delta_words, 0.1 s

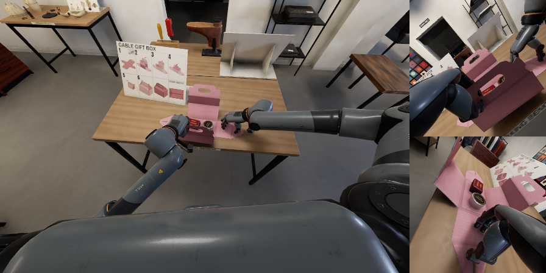R 139 611 434, 0 100 1, -85 -1 52, 50, tips 17 14 124, 27 80 125, 6 80 124, -16 80 121. L -87 510 356, 6 95 30, -20 31 -93, 0, tips 17 -37 121, 24 -50 123, 6 -50 123, -13 -50 121. Base. Head -4 58. Camera 629, 0 85 53, 100 0 0

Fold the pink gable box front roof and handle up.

R down 7 near 1 tipaway 0 close 15t502505500i500500500m500501500r500500500 L away 3t503479492i499514494m500507497r500506497 B500500500 E500500
